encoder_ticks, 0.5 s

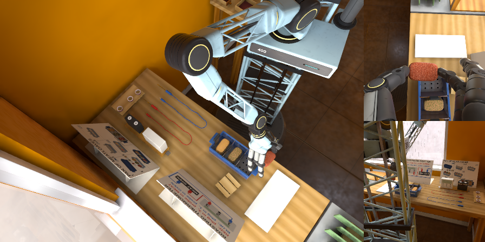R joints 32 72 32 135 0 -23 -3, 473 149 191, 17 47 -87, 95 -31 2, 66, tips 0 -48 175, 30 94 176, 0 41 178, -30 98 175. Torso joints 890. Base. Camera 950 11 1526, -33 -22 -92, -43 90 -6
2412,2865,2409,3583,2046,1784,2012,66,0,-48,175,30,94,176,0,41,178,-30,98,175,890,0,0,2048

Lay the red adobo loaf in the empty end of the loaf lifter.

2500,2880,2379,3516,1962,1904,1969,50,0,-39,175,30,94,176,0,28,176,-30,96,176,890,0,0,2048
